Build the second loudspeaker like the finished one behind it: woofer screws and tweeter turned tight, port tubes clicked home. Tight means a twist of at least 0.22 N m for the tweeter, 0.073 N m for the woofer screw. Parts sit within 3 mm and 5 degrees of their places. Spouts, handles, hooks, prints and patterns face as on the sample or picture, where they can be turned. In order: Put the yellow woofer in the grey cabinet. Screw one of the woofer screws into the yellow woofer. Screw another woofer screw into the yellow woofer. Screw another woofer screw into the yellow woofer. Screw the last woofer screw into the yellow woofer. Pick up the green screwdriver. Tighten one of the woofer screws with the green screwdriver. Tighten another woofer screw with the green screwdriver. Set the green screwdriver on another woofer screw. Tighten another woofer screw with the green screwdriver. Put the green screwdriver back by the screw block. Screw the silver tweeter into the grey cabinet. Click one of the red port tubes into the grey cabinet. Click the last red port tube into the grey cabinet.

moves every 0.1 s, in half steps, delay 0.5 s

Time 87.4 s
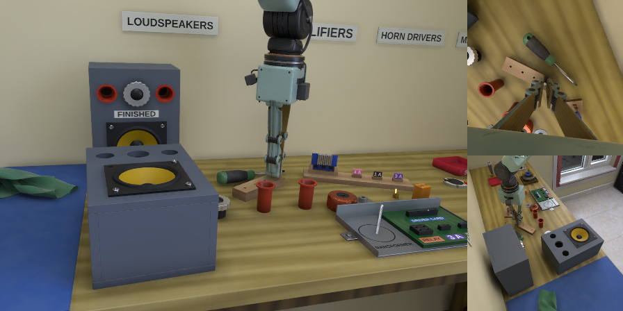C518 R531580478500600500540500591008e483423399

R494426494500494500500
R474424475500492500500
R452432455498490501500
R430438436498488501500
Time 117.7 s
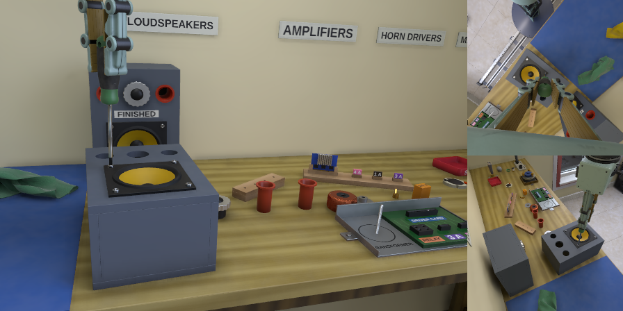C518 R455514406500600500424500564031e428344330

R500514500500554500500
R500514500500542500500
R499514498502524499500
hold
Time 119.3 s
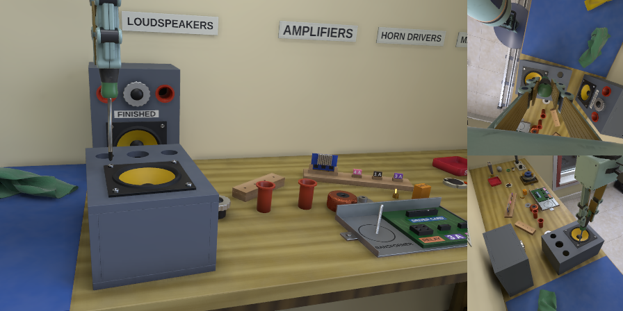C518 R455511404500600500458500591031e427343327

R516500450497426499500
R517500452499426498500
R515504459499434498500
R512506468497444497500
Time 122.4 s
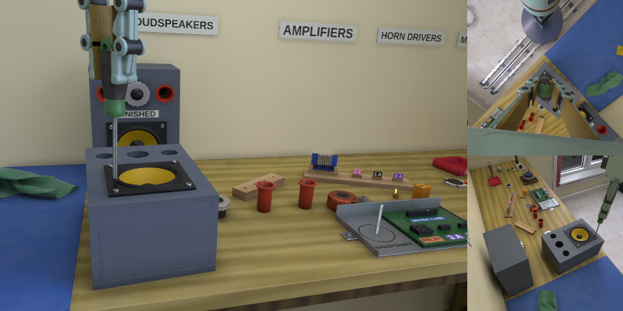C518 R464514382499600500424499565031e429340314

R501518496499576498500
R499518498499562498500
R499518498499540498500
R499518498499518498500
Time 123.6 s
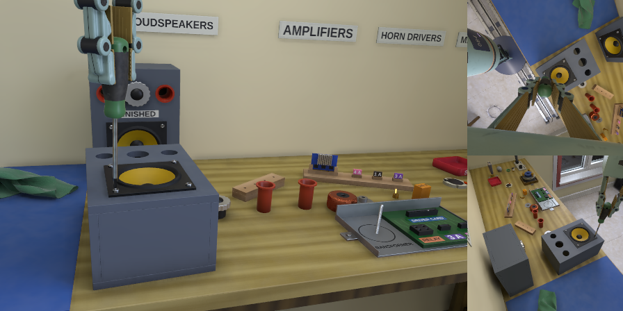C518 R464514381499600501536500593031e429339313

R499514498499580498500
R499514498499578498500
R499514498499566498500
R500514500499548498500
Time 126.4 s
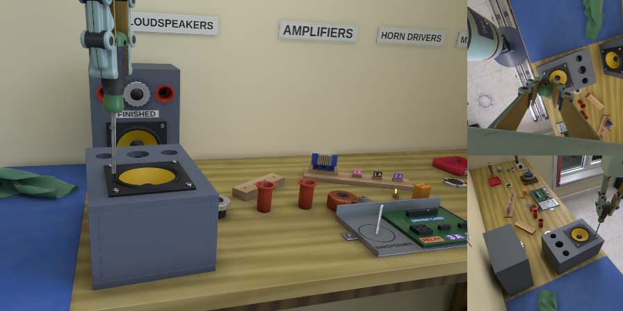C518 R463512382500600500509500600031e427339312

R500500500500418500500
R500500500500420500500
R500500500500420500500
R500500500500418500500
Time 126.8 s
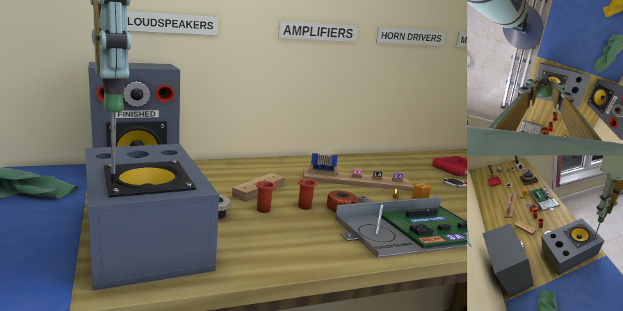C518 R463512382500600500450500587031e427339312

R500498500500418500500
R500500500500424500500
R500500500500438500500
R502502499500456500500
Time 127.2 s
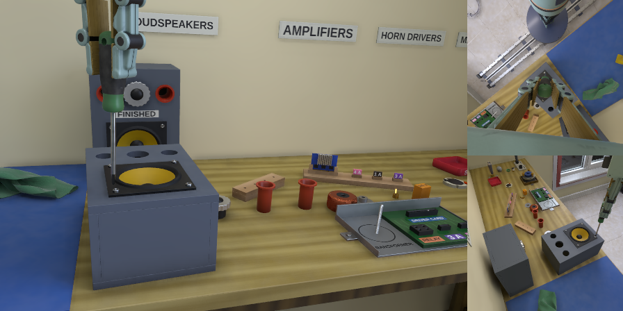C518 R463512382500600500410500543031e428339312

R500508500500478500500
R500514500500502500500
R500516500500524500500
R502512499502546499500
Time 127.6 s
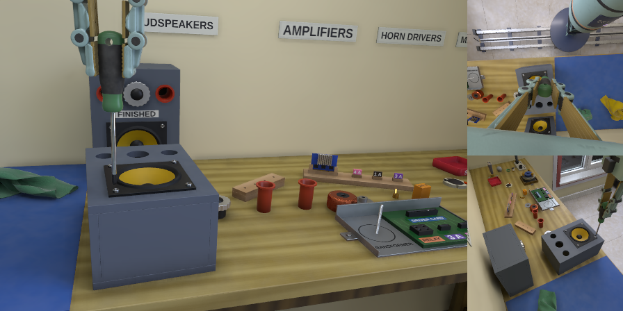C518 R463512382500600500401499485031e428339312

R502510499500566500500
R503510501500578500500
R500510500500582500500
R499510498502582499500
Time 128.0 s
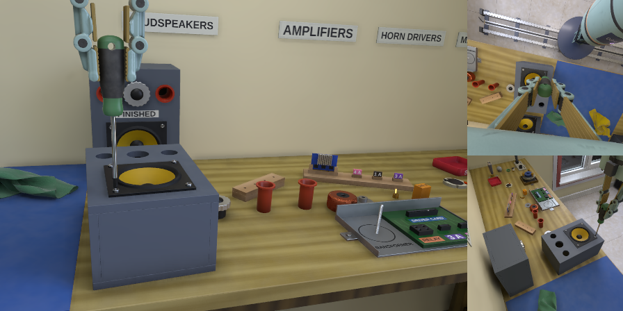C518 R463514382500600500406499467031e428339314

R499510498500582500500
R502510499500584500500
R501510497501584502500
R501510497501582502500
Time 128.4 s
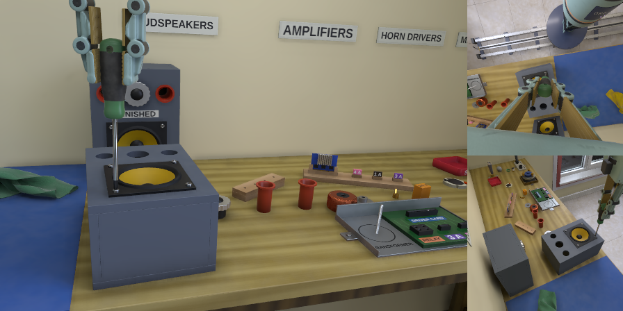C518 R464514382500600500401500510031e429340314

R499510498500582500500
R497510499500582500500
R497508499500582500500
R500508500501572502500
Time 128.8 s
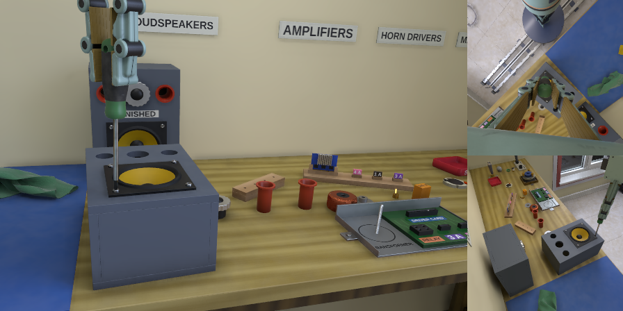C518 R464514382500600500424501565031e429340314

R500508500501556502500
R499508498503534501500
hold
hold
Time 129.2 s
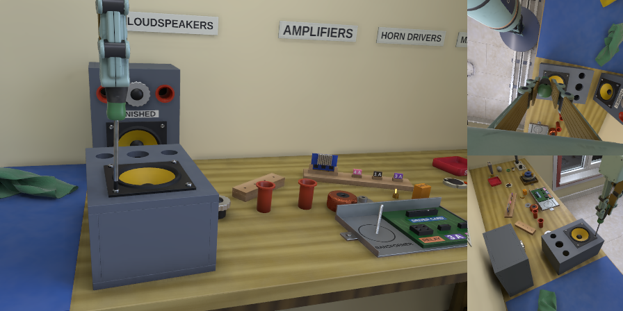C518 R464514381501600500475500597031e429340314

R499508503501502502500
hold
R500508500
R499510498503516501500
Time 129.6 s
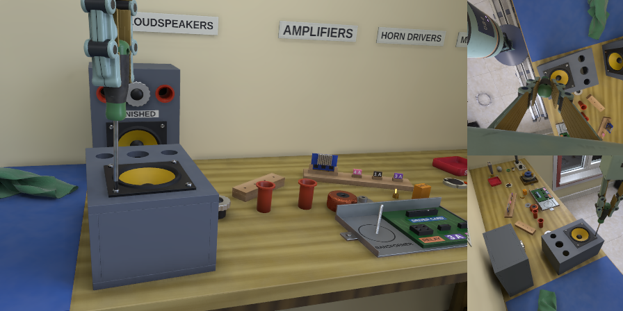C518 R464514381500600499515501599031e429340314

R499514498503532501500
R498514501503554501500
R498514501501572502500
R498514501503580501500
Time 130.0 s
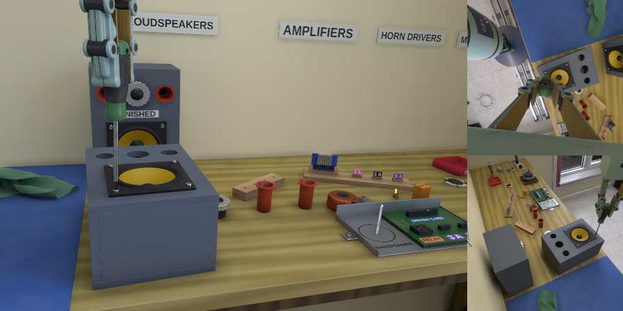C518 R464514381501600499516501599031e429340315

R497514499503582501500
R497514499503584501500
R498514501503584501500
R498514501502572499500
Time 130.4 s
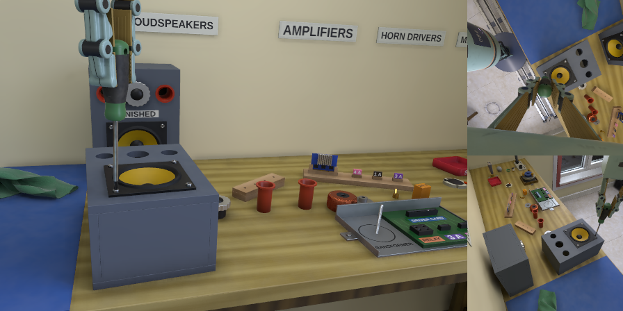C518 R464514381500600499537500593031e429339314

R498514501502556499500
R500514500503536501500
hold
hold
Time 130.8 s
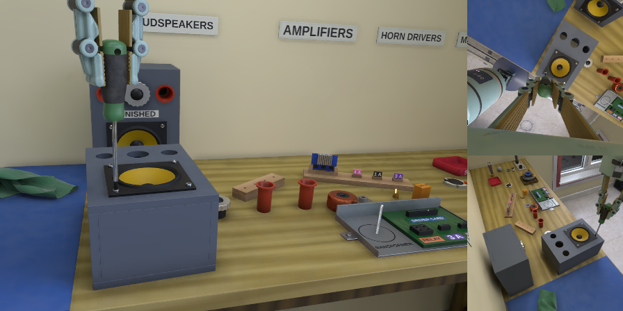C518 R464514381500600499582500558031e429340314

hold
R498504501502506499500
R500494500
R503486501502498499500
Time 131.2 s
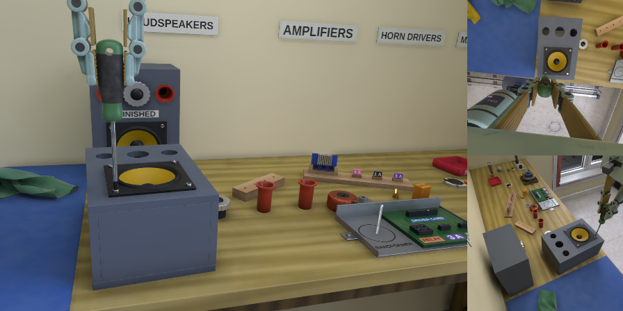C518 R463514381500600499597500523031e429340314

R505478502502488499500
R513478506502466499500
R517488507500442500500
R522496509500428500500
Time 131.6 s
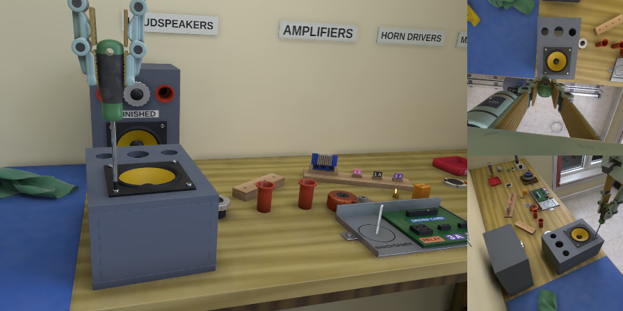C518 R463514381500600499597500523031e429340314

R525498510500424500500
R525500510499422498500
R525500510499422498500
R524500508499422498500
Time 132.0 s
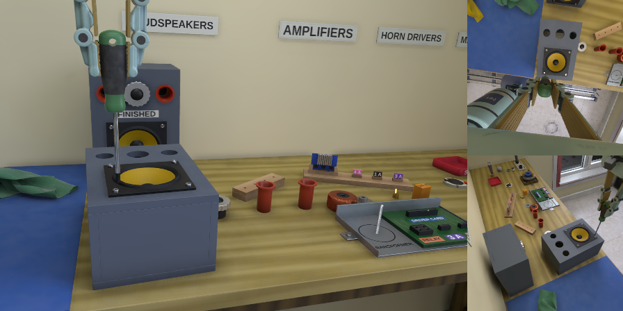C518 R464511381500600500594500534031e428339311

R524500508502420499500
R525500510502420499500
R525498510499422498500
R525500510499422498500
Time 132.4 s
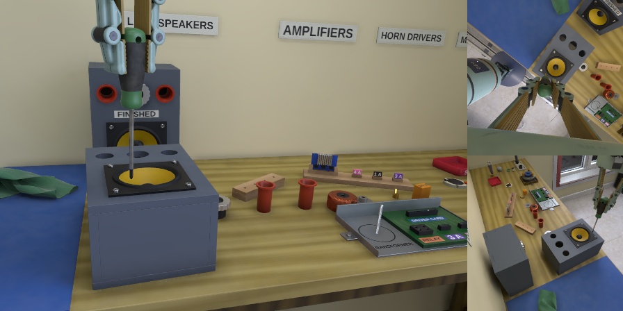C518 R470511383499600500562500578031e430340313

R525500510499420498500
R525500510502420499500
R525498510502422499500
R524500508499422498500
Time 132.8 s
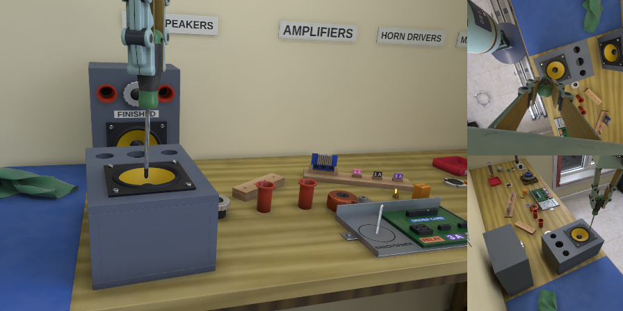C518 R475511385499600500508500600031e433341316

R522500509499422498500
R522502509499420498500
R522504507502422499500
R517506507502430499500
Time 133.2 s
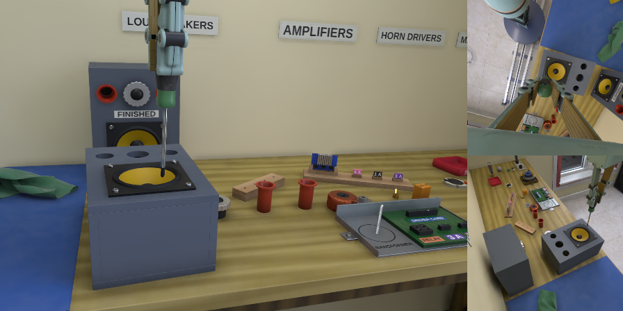C518 R480511387500600500451500587031e436342318

R512504504499440498500
R507504502499458498500
R503504501499474498500
hold
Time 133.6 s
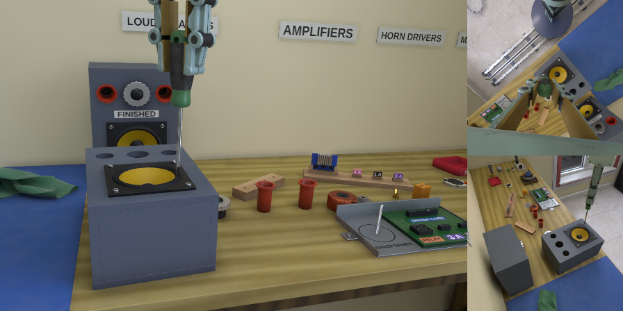C518 R485511389500600500411500545031e439343320

R500500500500496500500
R500500500
hold
hold
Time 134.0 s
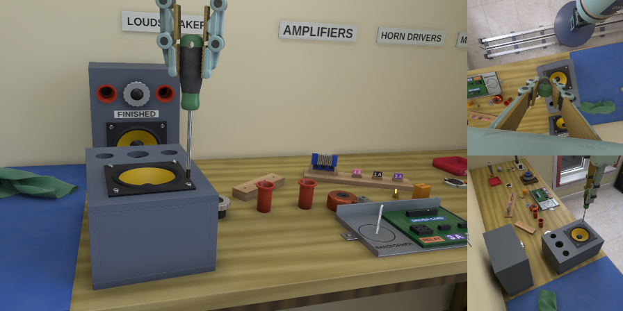C518 R488512390500600500400500502031e441344322

hold
hold
hold
R499504503
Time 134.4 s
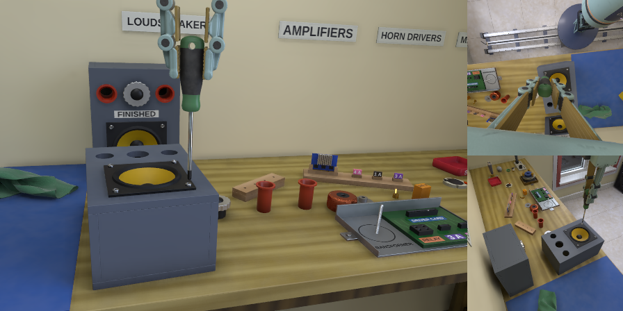C518 R488512390500600500400500496031e441344322

R499508504
R499512504
R501510502501502502500
R500508500503518501500
R500506500502540499500
R502508499502562499500
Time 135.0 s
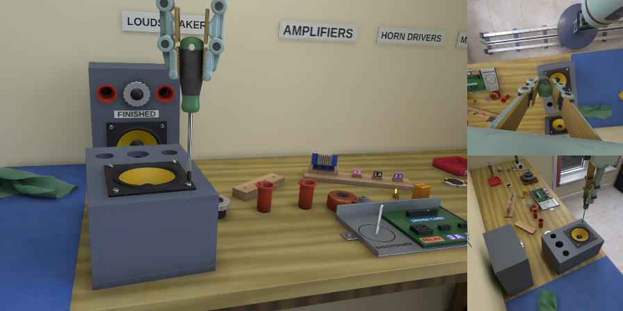C518 R488513391500600500400500497031e441344322

R503508501501576502500
R504510499503580501500
R502510499502582499500
R501512497502584499500
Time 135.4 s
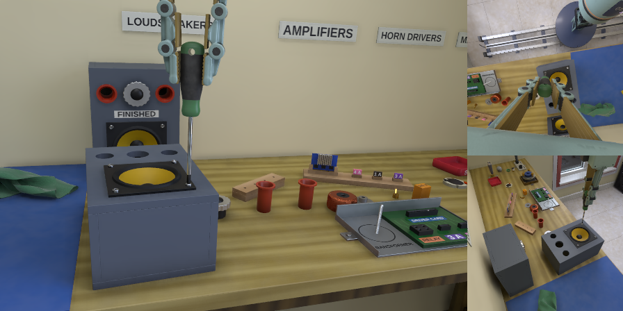C518 R488514391500600500400500506031e442345324

R501512497500584500500
R501514497503582501500
R501514497502582499500
R499516498500582500500
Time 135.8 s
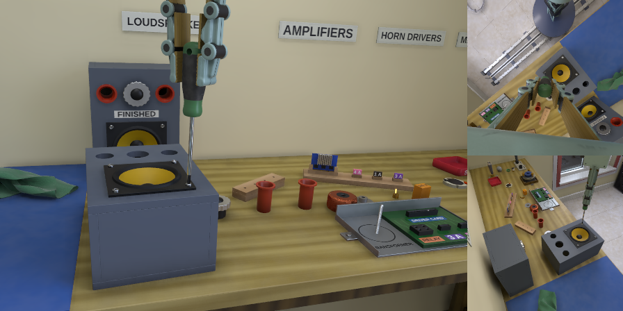C518 R489514391500600500418500557031e442345324

R499516498500582500500
R499514496500582500500
R499514496503576501500
R497514499501564502500
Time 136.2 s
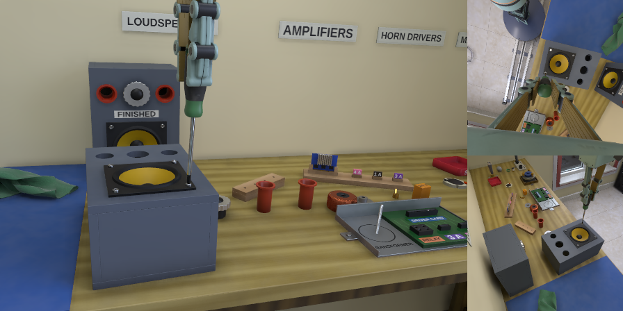C518 R489514390500600500465500594031e442345323

R497514499500542500500
R498514501500520500500
hold
hold
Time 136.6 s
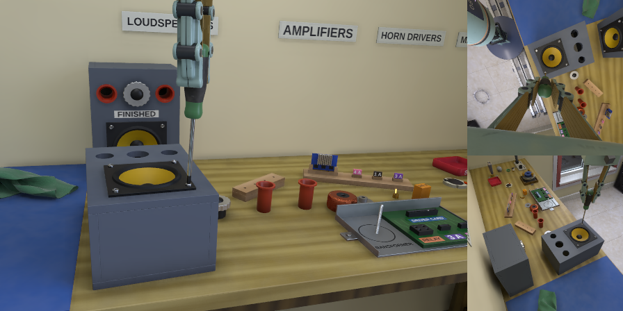C518 R489514390500600500524500597031e442345323

hold
R497504499
R498494501
R497484503500496500500
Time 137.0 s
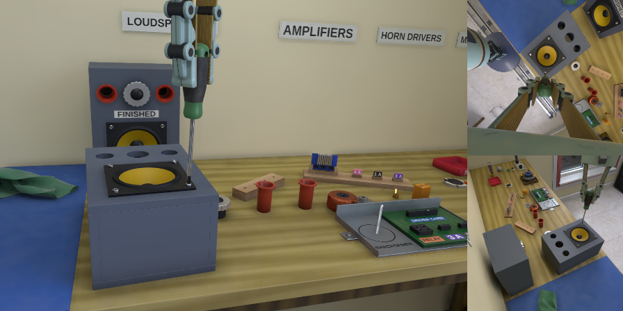C518 R489514389500600500546500589031e442345323

R496476508501488502500
R495478515503470501500
R493490522503450501500
R489496529500434500500
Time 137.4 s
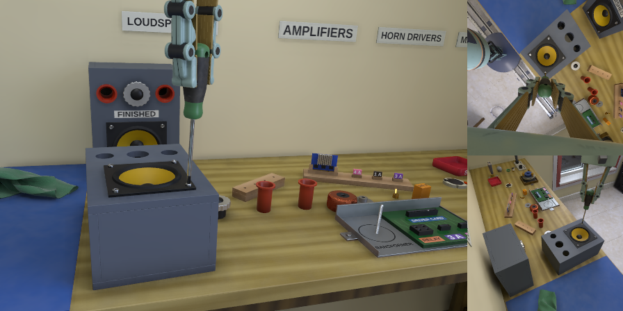C518 R489514389500600500547500588031e442344323

R490498531500428500500
R489500534500426500500
R488500532500426500500
R486500533500424500500
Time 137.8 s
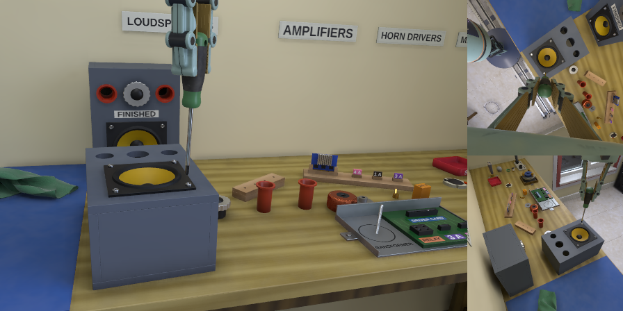C518 R488511392500600501532499595031e440344322

R487500534503424501500
R489500534503424501500
R488500532503424501500
R486500533502424499500
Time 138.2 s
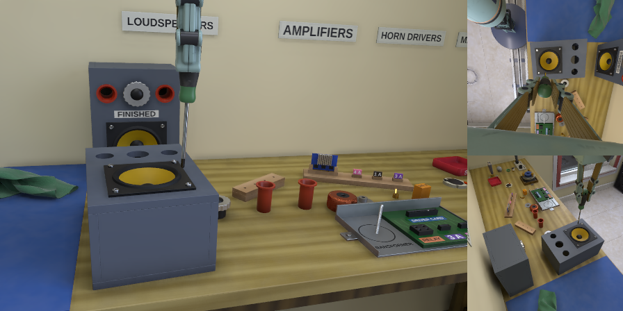C518 R485511398500600499479501598031e440345325

R487500534500426500500
R489500534500426500500
R489502529501426502500
R492504524503434501500
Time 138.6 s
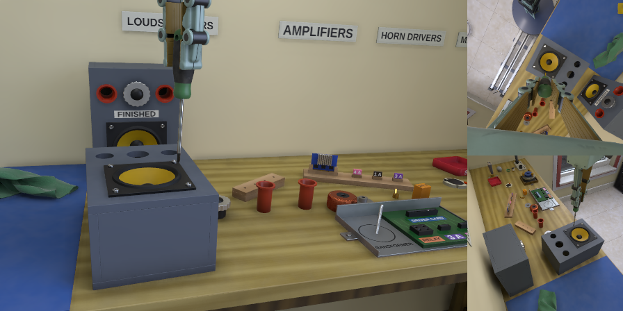C518 R483511405500600500429500571031e440346330

R496506518503446501500
R497506510502464499500
R499506503502478499500
R498504501500490500500
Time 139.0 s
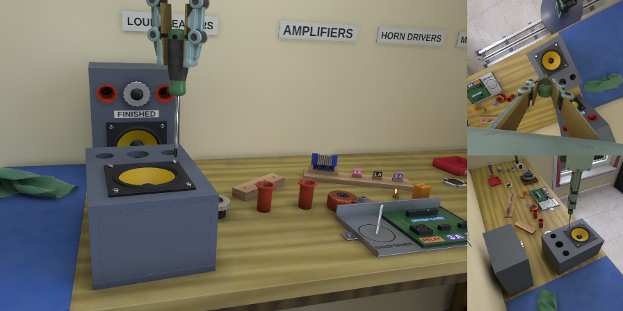C518 R480511413500600499402500522031e439348334

R500500500
hold
hold
hold
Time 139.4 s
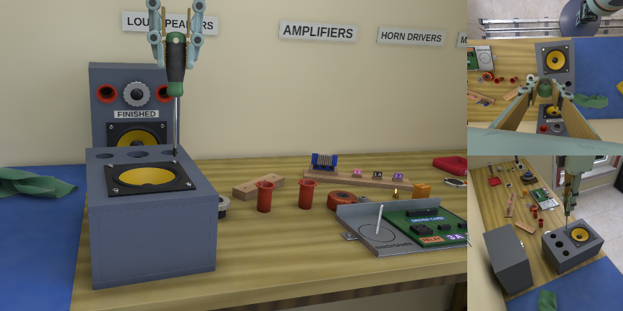C518 R479512416500600500401500487031e439349337

hold
hold
R500504500
R499510503500498500500
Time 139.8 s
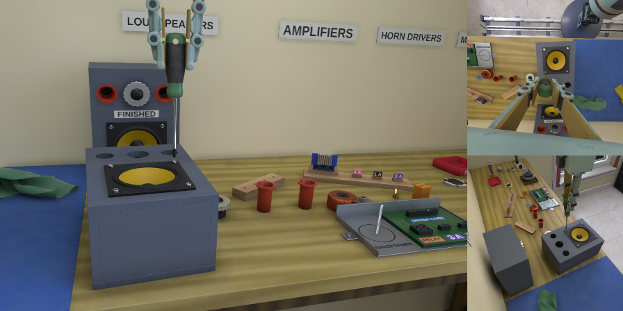C518 R479512416500600500401500484031e440349337

R499512503
R501510502500502500500
R503508501502516499500
R503506501502534499500
R502508499502554499500
R502508499502570499500
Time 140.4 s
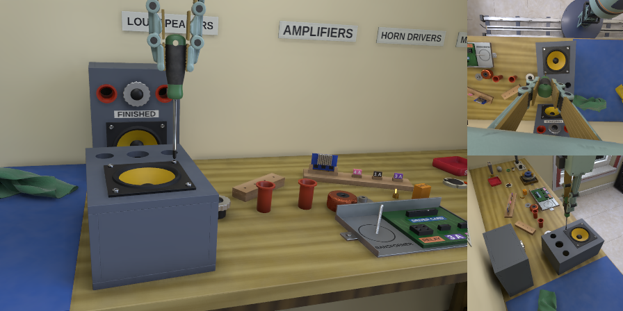C518 R479513416500600500401500484031e440350338

R504510499502578499500
R504512499502580499500
R504512499502578499500
R504514499502578499500
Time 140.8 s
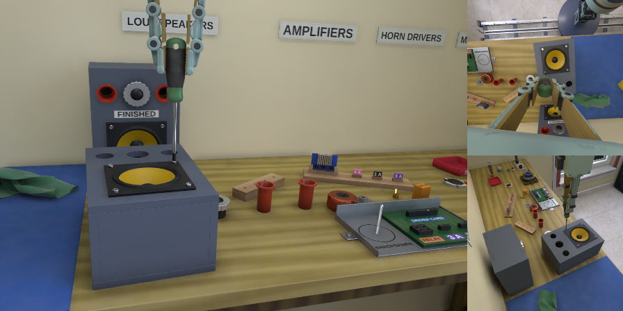C518 R479514416500600499400500496031e440350339

R503514497502578499500
R503516497502576499500
R501516497502564499500
R501516497500546500500
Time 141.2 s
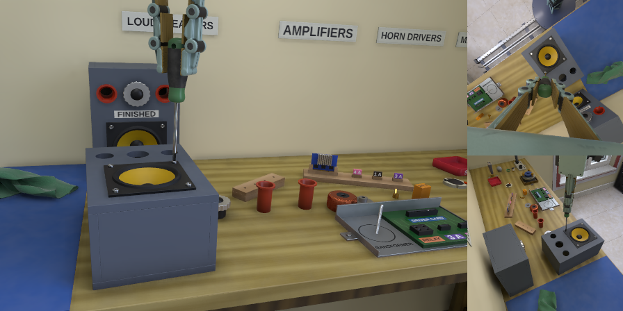C518 R480514416500600499412500548031e441350339

R500516500500526500500
hold
hold
R500514500502516499500
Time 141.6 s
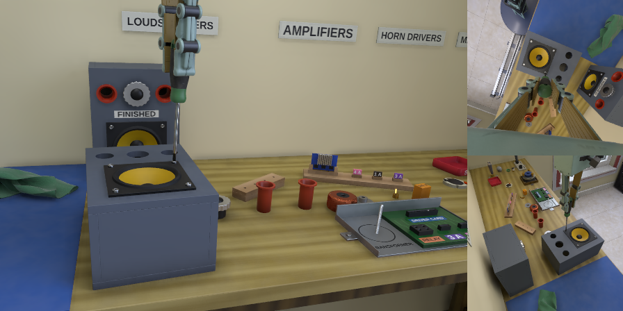C518 R480514415500600500452500588031e441350338

R501514497502534499500
R501514497502554499500
R499514498500568500500
R499514498500576500500
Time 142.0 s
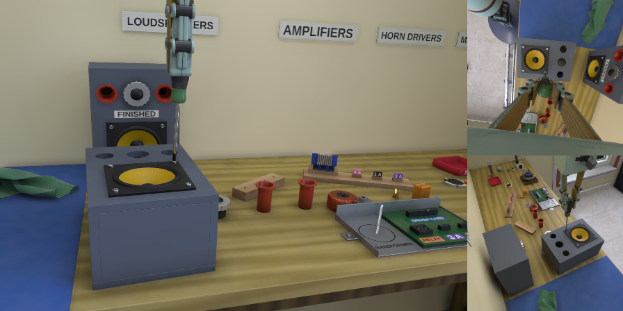C518 R480514415500600500472500596031e441350338

R499514496500574500500
R499514496502560499500
R499514498500544500500
R500514500500526500500
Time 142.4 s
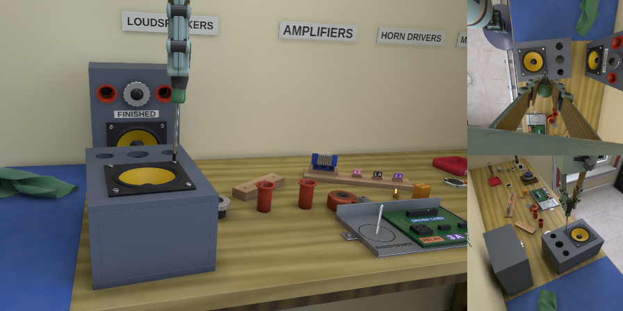C518 R480514415500600500495500600031e441350338

hold
hold
hold
R500514500500516500500
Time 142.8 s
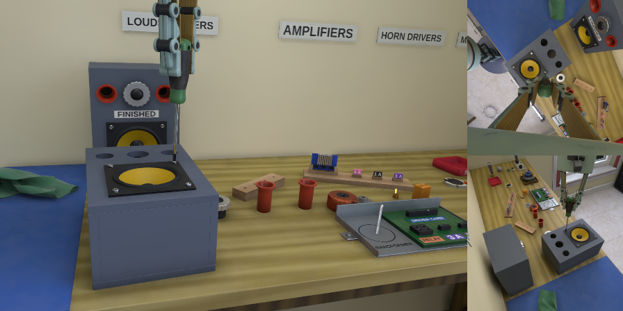C518 R480514414500600500544500590031e440349337

R500514500500534500500
R497514499500554500500
R497514499500568500500
R497514499502576499500
